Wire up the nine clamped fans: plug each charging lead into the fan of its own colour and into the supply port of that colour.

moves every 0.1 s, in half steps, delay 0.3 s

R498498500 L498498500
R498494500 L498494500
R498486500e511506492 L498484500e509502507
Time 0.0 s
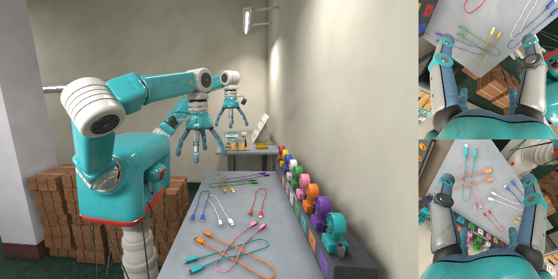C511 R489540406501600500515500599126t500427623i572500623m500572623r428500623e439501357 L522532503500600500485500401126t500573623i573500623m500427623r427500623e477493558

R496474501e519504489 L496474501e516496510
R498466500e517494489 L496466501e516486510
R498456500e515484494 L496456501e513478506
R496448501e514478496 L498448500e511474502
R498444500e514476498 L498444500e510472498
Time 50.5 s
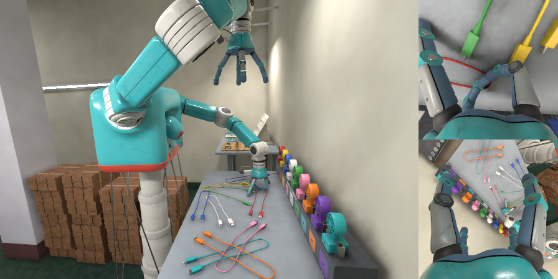C511 R522488410501600500505500600126t500427623i572500623m500572623r428500623e489468356 L554616496501600500430501571000t500504607i595500609m500496607r406500611e516527548

L498490502t500482482m500526469r505500504
L498482500t500482481i495500504m500526468r505500504
L498470498t500481480i495500504m500527466r505500504e506478506
L498452494i495500504r506500504e508466508
L495438488i494500504r506500504e510460506
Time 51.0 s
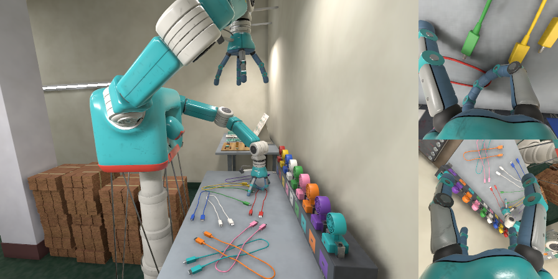C511 R522488410501600500505500600126t500427623i572500623m500572623r428500623e489468356 L554615496500600500430500571000t500504608i592500612m500496608r409500613e517527548

L495424484t500481479i494500504m500528465
L495418480i494500504m500528464r504500502
L497444488t500480478i494500503r503500502
L498478496500500502500t500482480i494500503m500526467r505500503
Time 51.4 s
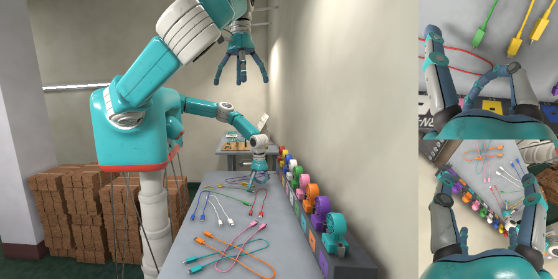C511 R522488410501600500505500600126t500427623i572500623m500572623r428500623e489468356 L554602494501600500430500571000t500503609i585500617m500496609r416500618e519518550

Lt500485484i494500503m500522474r506500503
Lt500489488i494500503m500518480r506500503
L498504500500498500500t500491490m500515484
L498526502500492500500t500498494i504500498m500507490r495500497
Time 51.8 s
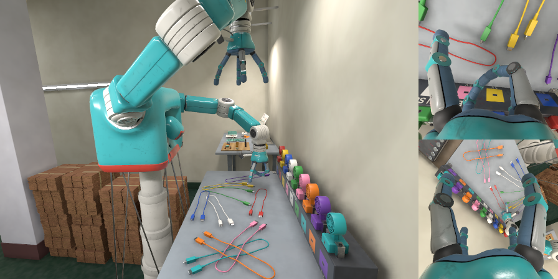C511 R522488410501600500505500600126t500427623i572500623m500572623r428500623e489468356 L554595493500600500430500571000t500503609i578500621m500496609r421500621e519514550

L498548506500484500500t500507500i515500491m500494499r486500491
L498556506500474500500t500513503m500486503r481500487
L498554506500468498500i516500489
L496552504500474498500t500507502r491500493
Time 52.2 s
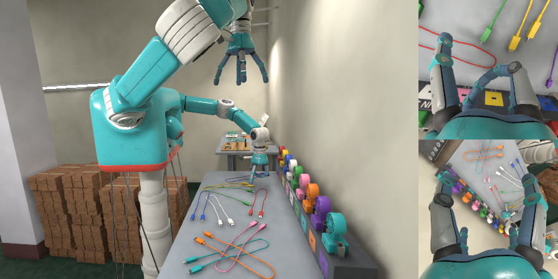C511 R522488410501600500505500600126t500427623i572500623m500572623r428500623e489468356 L554600493499600500427500568000t500505608i577500622m500496608r422500621e519516550

L498548504500486500500t500502501i507500494m500497502r496500496
L498534502500494500500t500499500r498500498
L498520502m500501500
L498512500t500498500m500502500
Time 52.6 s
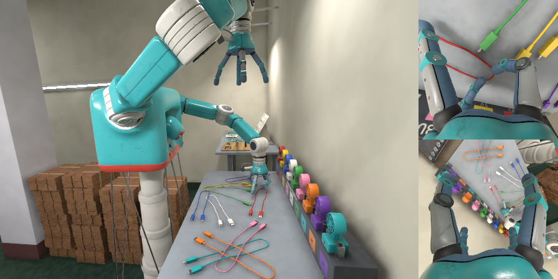C511 R522488410501600500505500600126t500427623i572500623m500572623r428500623e489468356 L553612494500600500415500553020t500517611i594500610m500484611r405500610e517524548

L498508500t500501500m500499500
Lt500496498i498500502m500507496r501500501
Lt500492494i496500503m500514490r503500503
Lt500488492i495500504m500518487r505500504
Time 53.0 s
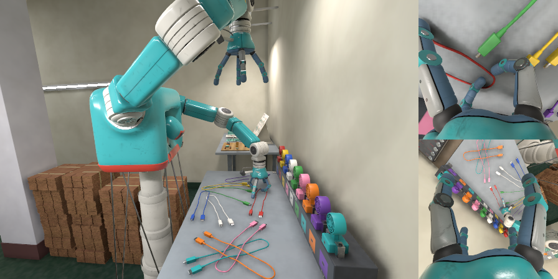C511 R521488410501600500505500600126t500427623i572500623m500572623r428500623e489468356 L554616494500600500414500551017t500515610i596500608m500485610r404500608e516528546

L498502502t500490494i495500504m500514490r505500504
L498502502t500505506i498500502m500491508r501500501
L500508502t500506506i500500501
L500510502t500507506
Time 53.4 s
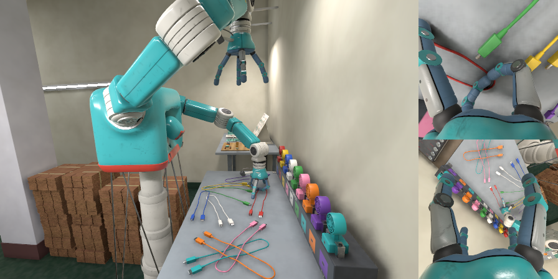C511 R522488410501600500505500600126t500427623i572500623m500572623r428500623e489468356 L554617494500600500414500551000t500507605i595500609m500496602r404500609e516528546

Lt500507507i501500500r499500500
Lt500508507i501500499m500494504
Lt500509508m500493505
Lt500510509i499500500m500492506r501500501
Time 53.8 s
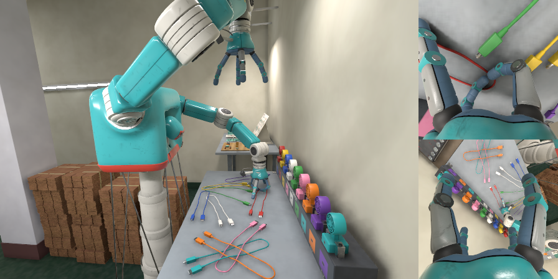C511 R521488410501600500505500600126t500427623i572500623m500572623r428500623e489468356 L554617494500600500414500551004t500508606i596500609m500491608r404500608e516529546

L498512504t500503507i499500501m500500505
Lt500501505m500501503
Lt500500504m500502503
Lt500505504m500503502
Lm500503502
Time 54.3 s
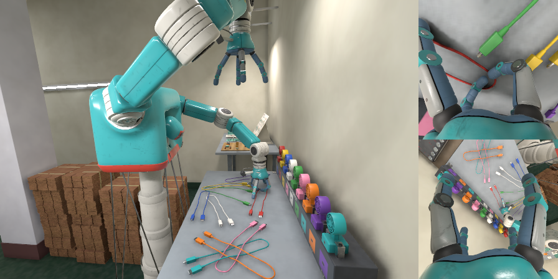C511 R521488410501600500505500600126t500427623i572500623m500572623r428500623e489468356 L554616494500600500414501551006t500509607i596500608m500490609r404500609e516528545

Lt500505504m500503502
Lm500502502
Lt500504504m500502503
Lm500503504
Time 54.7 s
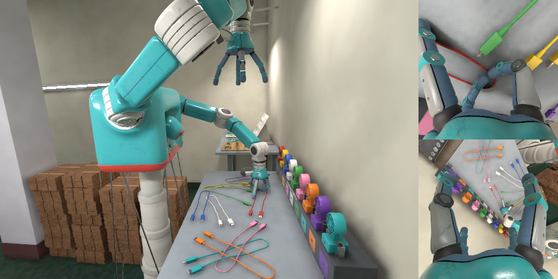C511 R521488410501600500505500600126t500427623i572500623m500572623r428500623e489468356 L554616494500600499414501551002t500510607i596500609m500494609r404500609e516528546

Lm500503504
Lt500504504m500503504
Lt500500502m500503498
Lt500492496i498500502m500513487r502500502
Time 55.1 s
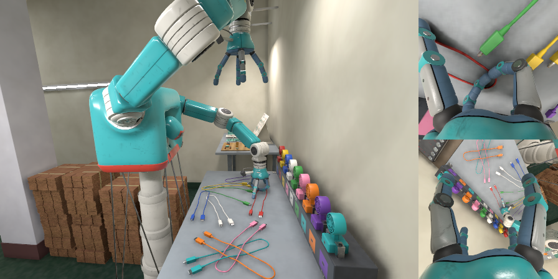C511 R521488410501600500505500600126t500427623i572500623m500572623r428500623e489468356 L555616493501600499414501551000t500511607i596500609m500499609r404500609e516528545

Lt500484489i495500504m500521472r505500504
L494510506t500481485i494500505m500525464r507500506
L494504506
L494494506m500526464r505500504
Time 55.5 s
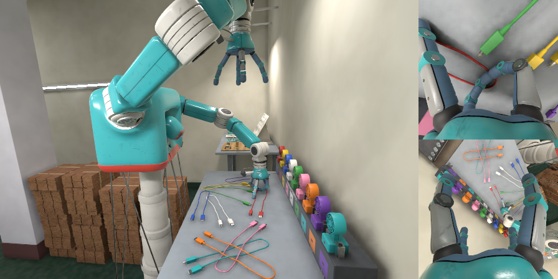C511 R521488410501600500505500600126t500427623i572500623m500572623r428500623e489468356 L555616493500600500414501551000t500511607i596500609m500501608r404500609e516529545

L496486504t500482484i495500504m500528463r507500505e504484506
L498472500t500482482i495500504m500529462r508500506
L498452494t500481481i495500504m500529460
L495434488i494500504m500529459
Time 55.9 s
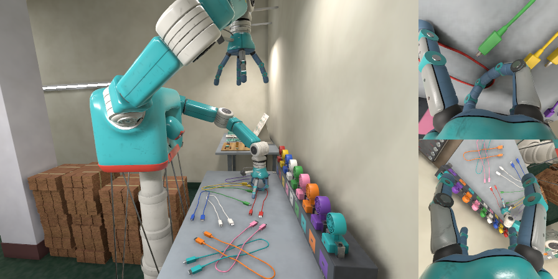C511 R522488410501600500505500600126t500427623i572500623m500572623r428500623e489468356 L554616494500600500414500551000t500508608i593500612m500501610r408500612e516528546

L495418484t500480479i494500504m500529458
L495412482t500479479i496500502m500529457
L495410478t500479478i496500502
L493410476i496500502m500529456e508446496
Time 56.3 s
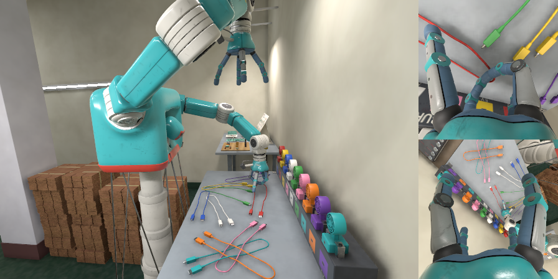C511 R522488410501600500505500600126t500427623i572500623m500572623r428500623e489468356 L554602492500600500414500552000t500509610i585500617m500502611r416500618e519519549

L493410474i495500503e506446494
L493412472i495500502e504452492
L493414470i496500502e503452484
L493412470
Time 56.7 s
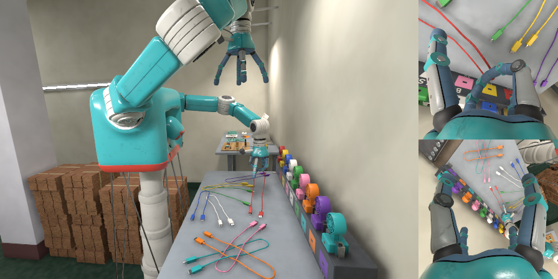C511 R522488410501600500505500600126t500427623i572500623m500572623r428500623e489468356 L553583487500600500414500552000t500509610i581500620m500502612r416500618e520507548

L493412470i498500501
L493414470
L493414470
L493412470
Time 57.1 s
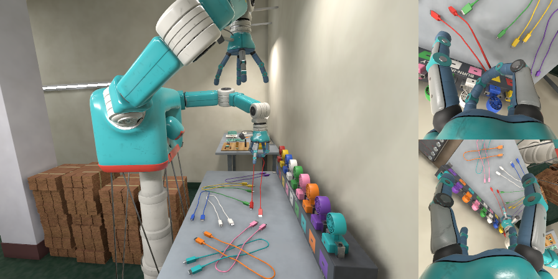C511 R522488410501600500505500600126t500427623i572500623m500572623r428500623e489468356 L551565481500600500414500552000t500509610i577500621m500502612r416500618e521497545

L493412470
L493416472e493456472
L493428476e491458476
L495446480
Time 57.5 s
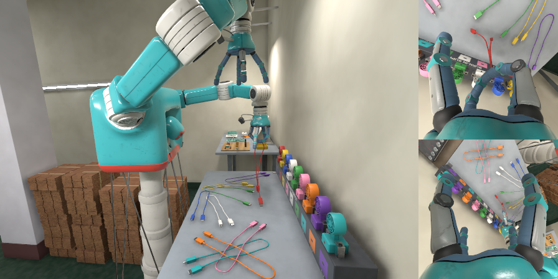C511 R522488410501600500505500600126t500427623i572500623m500572623r428500623e489468356 L550546474500600500414500552000t500509610i576500622m500502612r416500618e520488540

L496470490
hold
hold
hold
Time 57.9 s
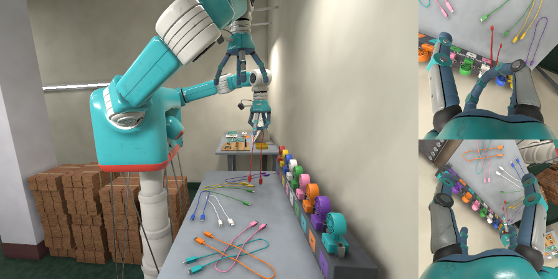C511 R522488410501600500505500600126t500427623i572500623m500572623r428500623e489468356 L550535470500600500414500552000t500509610i576500622m500502612r416500618e518482536

hold
hold
hold
hold
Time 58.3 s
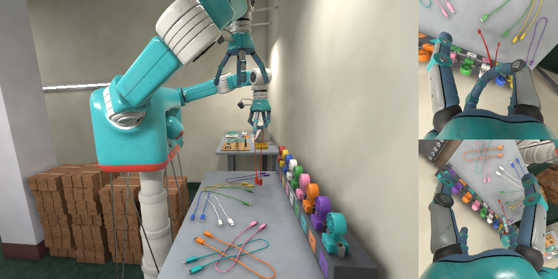C511 R522488410501600500505500600126t500427623i572500623m500572623r428500623e489468356 L549535470500600500414500552000t500509610i576500622m500502612r416500618e518482536

hold
hold
hold
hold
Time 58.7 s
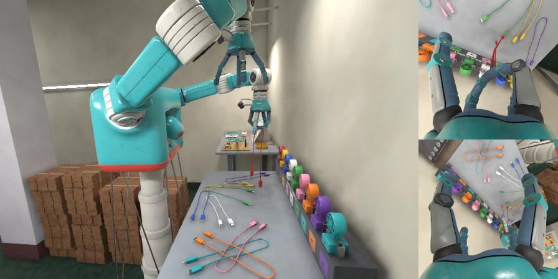C511 R522488410501600500505500600126t500427623i572500623m500572623r428500623e489468356 L549535470500600500414500552000t500509610i576500622m500502612r416500618e518482536

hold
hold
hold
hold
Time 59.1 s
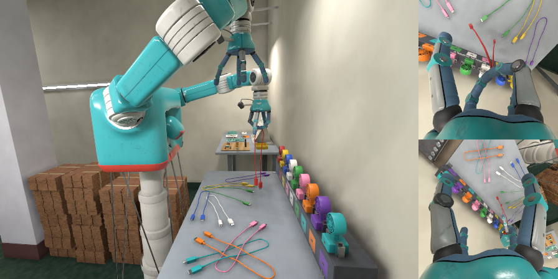C511 R522488410501600500505500600126t500427623i572500623m500572623r428500623e489468356 L549535470500600500414500552000t500509610i576500622m500502612r416500618e518482536

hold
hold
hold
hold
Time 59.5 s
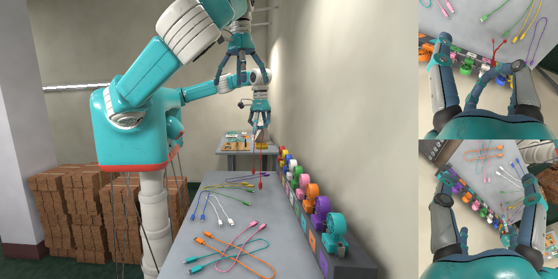C511 R522488410501600500505500600126t500427623i572500623m500572623r428500623e489468356 L549535470500600500414500552000t500509610i576500622m500502612r416500618e518482536

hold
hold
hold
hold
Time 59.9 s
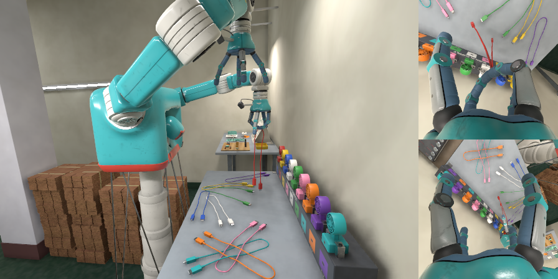C511 R522488410501600500505500600126t500427623i572500623m500572623r428500623e489468356 L549535470500600500414500552000t500509610i576500622m500502612r416500618e518482536

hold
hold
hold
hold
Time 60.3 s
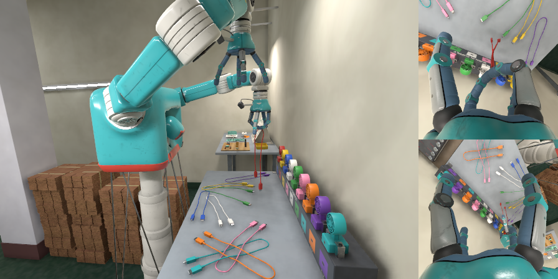C511 R522488410501600500505500600126t500427623i572500623m500572623r428500623e489468356 L549535470500600500414500552000t500509610i576500622m500502612r416500618e518482536

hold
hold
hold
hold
